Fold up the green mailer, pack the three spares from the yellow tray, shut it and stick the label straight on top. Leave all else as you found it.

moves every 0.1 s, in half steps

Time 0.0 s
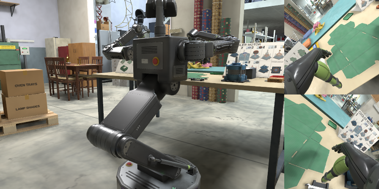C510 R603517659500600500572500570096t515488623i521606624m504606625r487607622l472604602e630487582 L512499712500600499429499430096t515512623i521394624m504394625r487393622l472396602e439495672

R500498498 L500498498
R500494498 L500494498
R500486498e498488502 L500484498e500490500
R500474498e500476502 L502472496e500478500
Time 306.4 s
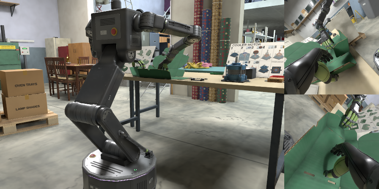C510 R542542694505600498430505571070t515505625i521589626m504590625r488590622l472591608e583468613 L493534734531592476427539556057t515490624i521418625m504418625r488418622l473415609e406492716

Rm501506502 L521444482491500489500t500496500e494490504
Ri501499500 L524446478491500489500
L528448474491500491500t501492500
L534454469493500492500t501493500
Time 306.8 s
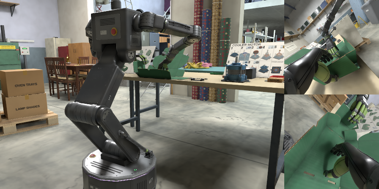C510 R542542694505600498430505572070t515505625i521589626m504589625r488590622l472591608e583468613 L497523730537588471430547554058t514491624i521418625m504418625r488418622l473415609e405490717

L536458469493500492500
L537462465496500494500t502495500
Ri500499500 L541466463498500496500
Rm500506502 L543474461
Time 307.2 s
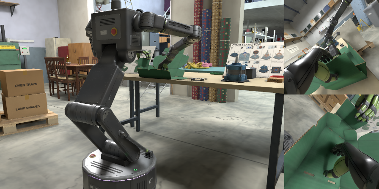C510 R542542694505600498430505572070t515505625i521589625m504590625r488590622l472591608e583468613 L507513722542585468433552552053t515487625i521418625m504418625r488418622l473415609e408490717

L541480463498500498500
L528484476t500498500
Rm500505502 L510488493t500499500
Ri499499500 L485488515e486486505
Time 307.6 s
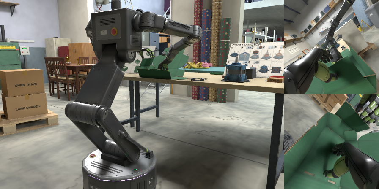C510 R542542694505600498430505572071t515505625i521590625m504590625r488590622l472591608e583468613 L513510716542585467433553552053t516486625i521418625m504418625r488418622l473415609e411491717

L464486533t499500500
L453486542
L453488542500500500500t500501500
L453492544
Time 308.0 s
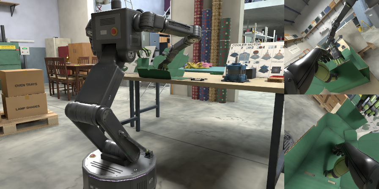C510 R542542694505600498430505571071t515505625i521590625m504590625r488590622l472591608e583468613 L505507723542585468433553552053t515486625i521418625m504418625r488418622l473415609e406487718

Ri500499501 L453494544t500501500
L453496542t500501500
L457498539
L474500524
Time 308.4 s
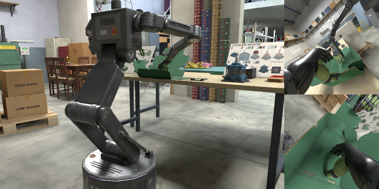C510 R542542694505600498430505571071t515505625i521589626m504590625r488590622l472591608e583468613 L493506733543585468433553552054t515488625i521418625m504418625r488418622l473415609e402486718

Ri500498500m501504502 L493500509
hold
hold
L474524522505502508500t500494500i500506500m500506500r500506500l500505500e494490504
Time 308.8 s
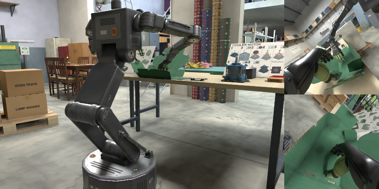C510 R542542694505600498430505571070t515505625i521589625m504590625r488590622l472591608e583468613 L492506735542585468433553552054t515488625i521418625m504418625r488418622l473415609e402485718

L451548540509506511500t500488500i500512500m500512500r500512500l500511500e492488503
L462554529509504509500i500512500m500512500r500512500l500511500
Ri500499501 L490552507504504506500t500490500i500510500m500511500l500511500
L513550489502502504500t500493498i500503499m500502499r500505500l500506500
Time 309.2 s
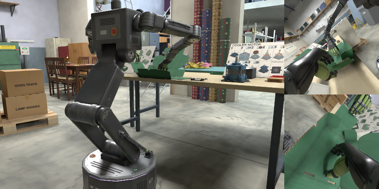C510 R542542694505600498430505571070t515505625i521589625m504589625r488590622l472591608e583468613 L485516740536588471432547556032t515477625i521430625m504430625r488430622l472427609e402485718

L523544482t500497500i500503500m500503500r500504500
L517526487t500493498i500503499m500502499l500501500
Ri500499500 L506510496t502482495i500510498m500506499
Lt500498499i500501500m500501500
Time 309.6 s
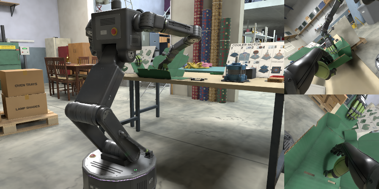C510 R542542694504600498430504571070t515505625i521589626m504590625r488590622l472591608e583468613 L488524737535589471431545557014t516465622i521437624m504435624r488434622l472432609e403488717

Lt501492498i500504500m500503500
Lt499511503i500495502m500498501
Li500497501
Lt499503503i500502501m500504501r500505500l500505500
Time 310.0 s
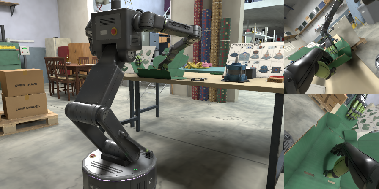C510 R542542694505600498430505572070t515505625i521589625m504590625r488590622l472591608e583468613 L488524737535589471431545557014t516466623i521437625m504436625r488434622l472432609e403488717

Lt499498501m500504500
Lt500495500i500505500m500505500r500506500l500506500
Lt500494500i500506500m500505500r500505500l500506500
Li500506500m500505500r500505500l500506500
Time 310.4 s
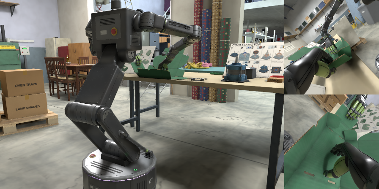C510 R542542694505600498430505572070t515505625i521589625m504590625r488590622l472591608e583468613 L488524737535589471431545557008t515465624i521442626m504441626r488441622l472439610e403488717

Lt500495500i500506500m500505500r500506500l500506500
Lt500495500i500506500m500505500r500506500l500506500
Lt500497500i500504500m500503500r500506500l501505500
Lt500493497i500503498m500501499r500503499l501504500
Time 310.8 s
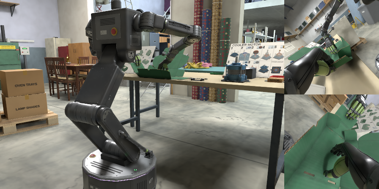C510 R542542694505600498430505572070t515505625i521589625m504590625r488590622l472591608e583468613 L488523737535589471431545557001t515463626i521447626m504446626r488447623l472447610e403488717

Lt501487495i499505497m500501498
Lt502483493i499506497m500502498r500503499
Lt502485494i499507497r500503499
Li499508497m500503499l500502499
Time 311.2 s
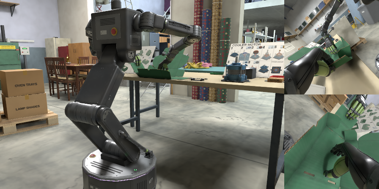C510 R542542694505600498430505572070t515505625i521589625m504590625r488590622l472591608e583468613 L488524737535589471432545557000t515461624i521447625m504446625r487447623l473448610e403488717

Ri499500500 Lr501504498
hold
hold
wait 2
L500496502
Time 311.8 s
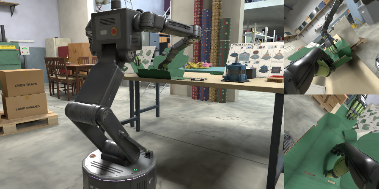C510 R542542694505600498430505571070t515505625i521589625m504590625r488590622l472591608e583468613 L488524737535589471432545557000t515461624i520448625m504447625r488448622l472449609e403488717

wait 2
Ri500499500
hold
Rm501503502 L500498500502500502500
L506500496511500513500
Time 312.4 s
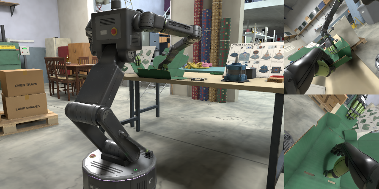C510 R542542694505600498430505571070t515505625i521589625m504590625r488590622l472591608e583468613 L488523737535589472432545558000t515461624i520448625m504447625r488448622l472450609e403488717

L511504491520498525500
L515506487522498528500
L517508485524500530500
L517510485524500530500t501484495i500506498m500501500r500502499e513474513
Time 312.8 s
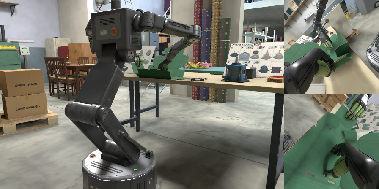C510 R542542694505600498430505572070t515505625i521589625m504589625r488590622l472591608e583468613 L489524736516598487425520563000t515462624i520449625m504447625r488448622l472450609e404484720

L519512485524498530500
L519514485524498530500
L519516483522500528500i500505498
Ri499500501 L519518483522500528500
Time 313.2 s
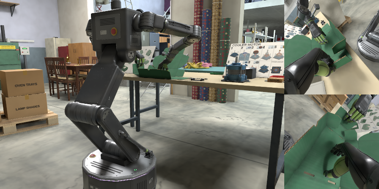C510 R542542694505600498430505572070t515505625i521589625m504589625r488590622l472591608e583468613 L491527734494600506423492563000t515462625i521449625m504447625r487448622l472449609e409479722

L519518483524500530500
Rm501504502 L521518482524500530500i500504498
Rm501504502 L521522482522500528500l500501500
L524528478522500526500
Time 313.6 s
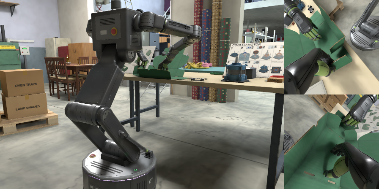C510 R542542694505600498430505571070t515505625i521589626m504590625r488590622l472591608e583468613 L494530732472593524428464560000t515462625i521449625m504447625r487448622l472449609e420476723

L524528478520498525500
L517518485511498515500t502483494
L510508493i499503499m501502499l501504499
L504506498
